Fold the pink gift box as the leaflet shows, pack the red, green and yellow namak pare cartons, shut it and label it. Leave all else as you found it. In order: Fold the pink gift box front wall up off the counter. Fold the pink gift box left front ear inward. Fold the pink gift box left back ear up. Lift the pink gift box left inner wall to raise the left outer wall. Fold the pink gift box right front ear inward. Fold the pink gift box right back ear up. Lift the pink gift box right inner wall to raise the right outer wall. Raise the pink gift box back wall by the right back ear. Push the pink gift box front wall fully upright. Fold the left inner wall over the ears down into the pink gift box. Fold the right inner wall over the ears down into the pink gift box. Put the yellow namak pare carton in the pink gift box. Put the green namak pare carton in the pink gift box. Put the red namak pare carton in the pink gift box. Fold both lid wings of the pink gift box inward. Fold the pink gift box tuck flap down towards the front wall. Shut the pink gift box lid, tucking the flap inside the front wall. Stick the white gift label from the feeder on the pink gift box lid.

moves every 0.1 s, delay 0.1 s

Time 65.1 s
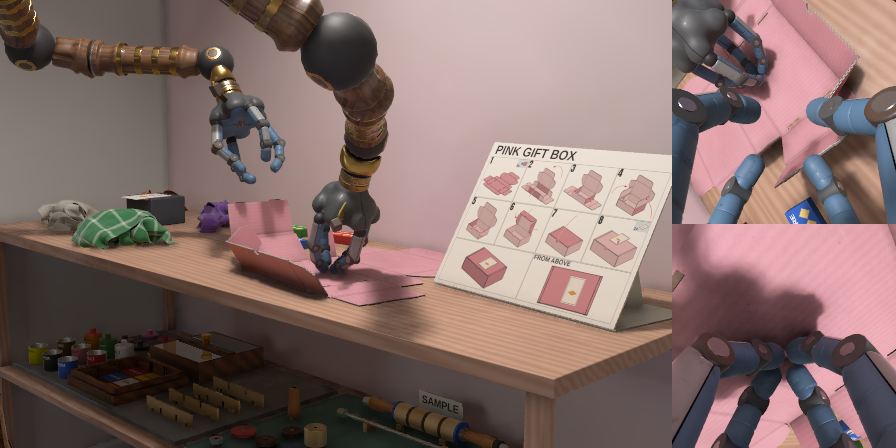C509 R500589697477591534448460575010t500487676i517500679m500517679r483500679e503489577 L460543731537577447418501443060t500539678i540500679m500460679r460500678e330480767

R496507497 L505508494505506500500t500498500i498500500m500502500r502500500
R496496495t500463513i509499503m500503500r496500501 L510514487510512499500t500493500i492500500m500508500r507500500
R497488494t500459510i509500500m500509500r492500500 L515511480511514499500t500489500i488500500m500511500r511500500
R499483492500501500500t500455505i509501497m500514500r487500499e506491493 L518504475511514499500t500489500i488500500m500512500r511500500e537489506
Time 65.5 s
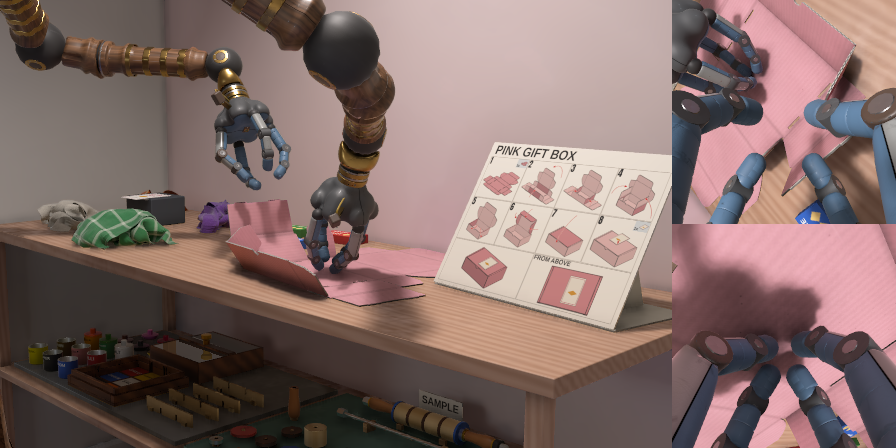C509 R499586698477591533448460575023t500475682i524499682m500518678r481500680e503489576 L463547728532581450412506453051t500535678i536500679m500464679r464500679e335479768

R500479486500506501500t500458501i510501497m500516500r485500499e506491484 L519503473511514498500t500489500i488500500m500512500r512500500e540487505
R501475479501512503500t500476498e503495472 L518505474511513498500t500489500i488500500m500512500r512500500
R499474474501518505500t500516495 L517508475511513499500i495500500m500508500
R499477470501523506500t500531494 L516512477511514499500t500494497i490500495m500510495r509500495
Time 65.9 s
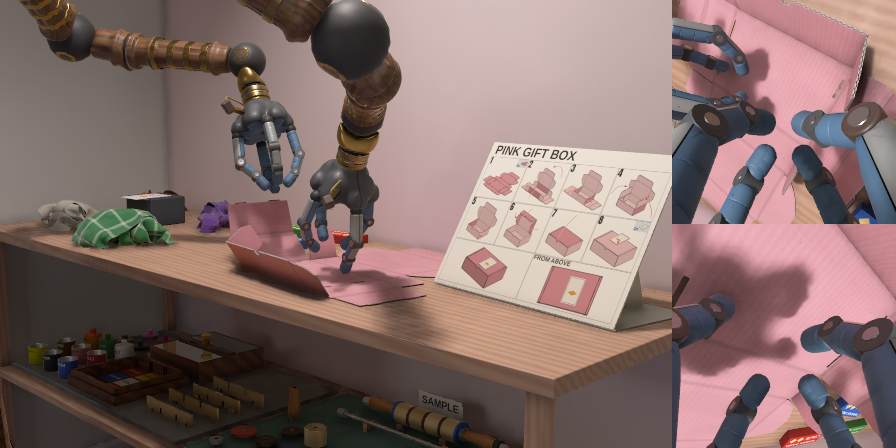C509 R499576691480591537460458581083t500431685i534500679m500534678r467500679e505485566 L471550717523588458404514475023t500521679i522500679m500478679r477500679e352474770

R498480469501526506500t500529495 L514517480511514498500t500499501i497500500m500503500r502500500
R497482469501526506500 L513520481511513498500t500497499i494500498m500506498r505500498
R496486468500526506500 L511521483511513498500t500490495i485500492m500515492r515500493
R493492467500526507500e476515461 L510523484510513498500t500499500i500500501m500500501r499500501e534497491
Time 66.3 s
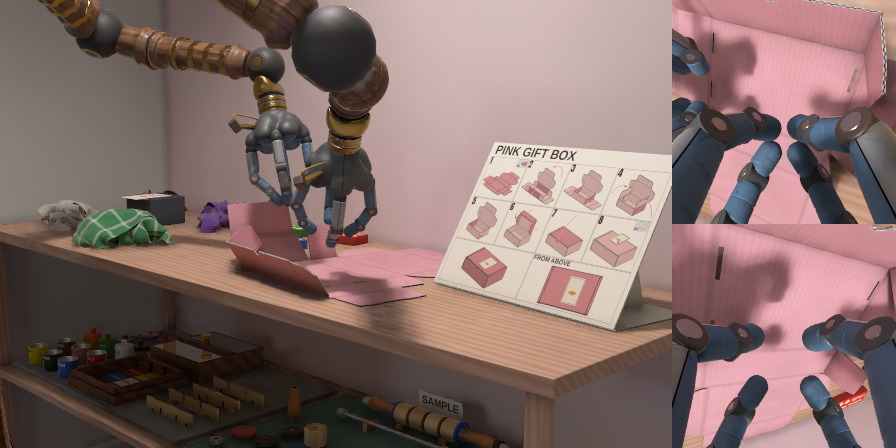C509 R499567677488589545498455589051t500464679i535500679m500535678r465500679e500489545 L478558709517594469402518499012t500516678i516500677m500485677r484500677e368472768

R490497466501526506500 L509524485509511499500t500499500i499500500m500501500r501500500
R488501466500526506500 L508525486507508499500t500502501i502500501m500498501r497500501
R487502466500526506500 L507526488504504499500t500501500i501500500m500499500r499500500
R487502467500525506500 L505527491t500496498i493500496m500507496r506500497
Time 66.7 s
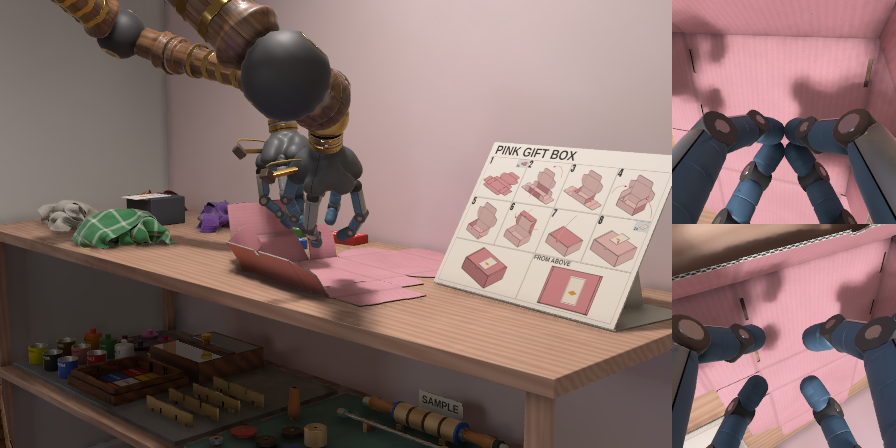C509 R496566662499588548538456581051t500465679i535500679m500535678r465500679e486498527 L482569703515597478403518516008t500514677i513500677m500487677r486500676e381473764

R487502467500525506500 L503529493t500491495i487500492m500513492r513500493
R488503467500525506500 L503528495t500492496i487500493m500513493e507513489
R488504468500521504500 L502525496t500497499i493500497m500507497r506500497e508510490
R489506470499514503500 L501520497t500503502i502499502m500498502r497499502
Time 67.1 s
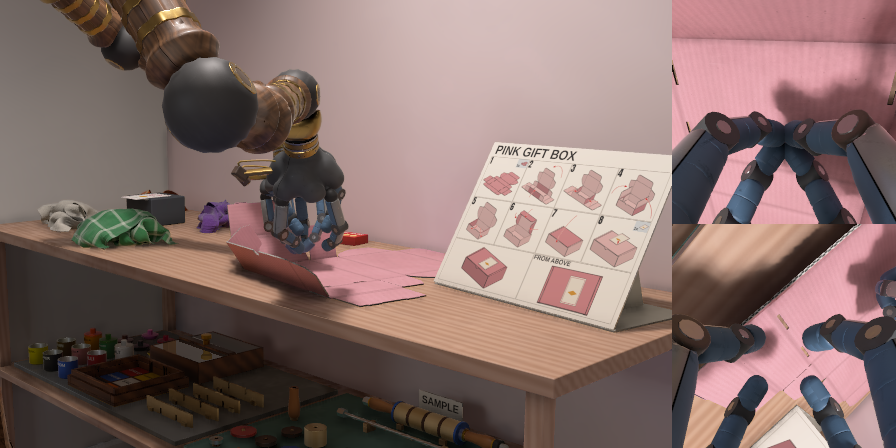C509 R491566647510587548570460559051t500465679i535500679m500535678r465500679e465506513 L484582700515597479403518516002t500512676i511501675m500490675r489501675e385479759

R492508477499507502500e494490482 L500515498t500505503i506499504m500493504r495499504
R496508485e511482486 L500511499i505499503m500494503
R498506493e512487493 L499508500r497500502
L499506500
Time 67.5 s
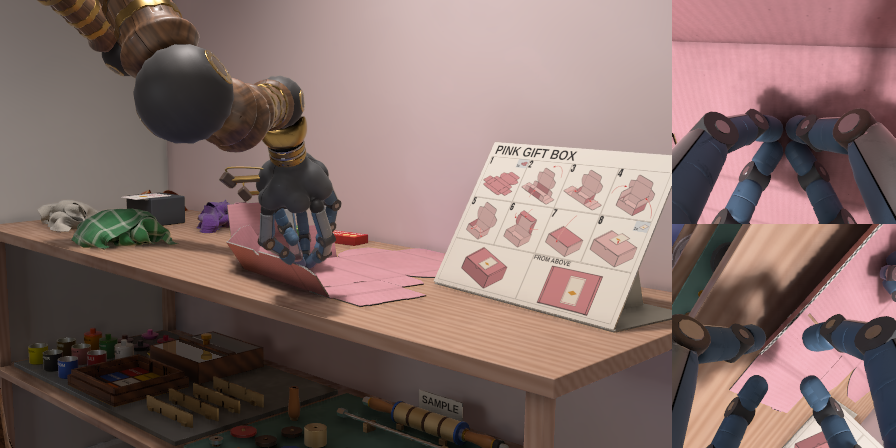C509 R488570638513588546576461552051t500465679i535500679m500535678r465500679e459503504 L485588699515597479403518516012t500515678i516500679m500484679r484500678e386483756

L499505501
R499499501500500500500 L499505500
Lt500503502r497501501
Lt500504503
Lr497501502
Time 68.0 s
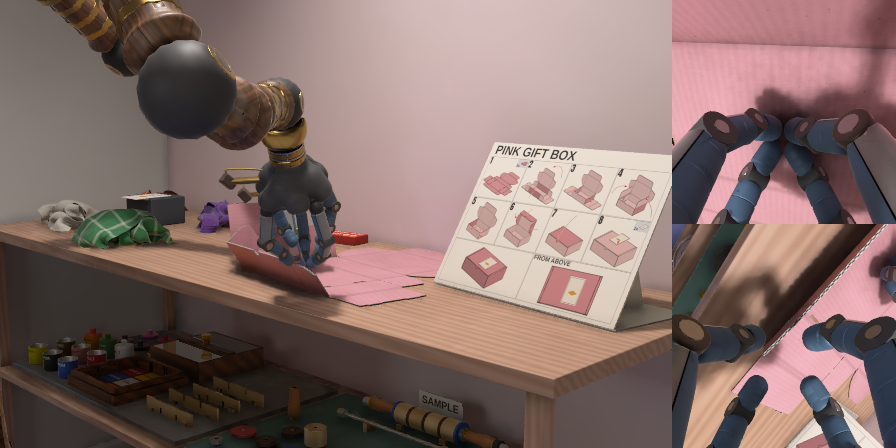C509 R488570638513588546576462552051t500465679i535500679m500535678r465500679e460502504 L485588699515597479403518516011t500514677i516500679m500484679r485499678e386483756

Lt500505503r496501502
R500500500 Lt500506503
Lt500507503r496502502
Lt500507504
Lt500507504r495502503
Lt500508504
Lt500508504r495501503
L499507500t500508504
L498510500t500509505r494501503
L498512500
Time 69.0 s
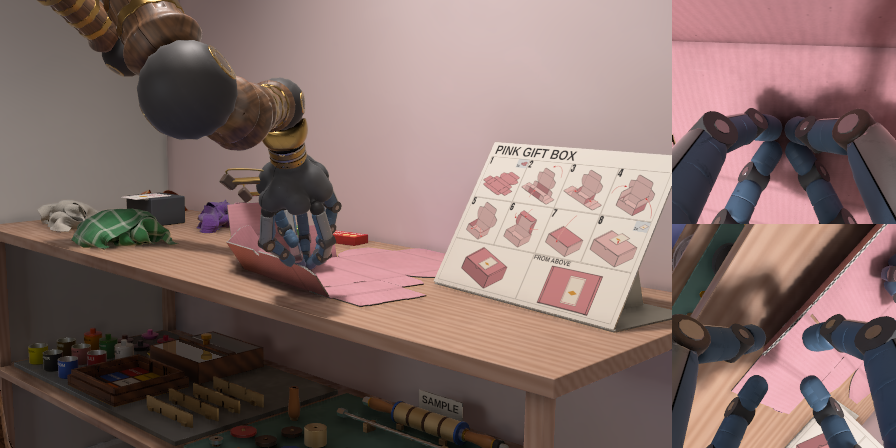C509 R488570638513588546576461552051t500465679i535500679m500535678r465500679e460502504 L485588699515597479403518516012t500515678i516500679m500484679r485500678e386483756

L499514500r493501503
L499514500t500511505
Lr493502504
Lt500512506
Lt500513507r492502505
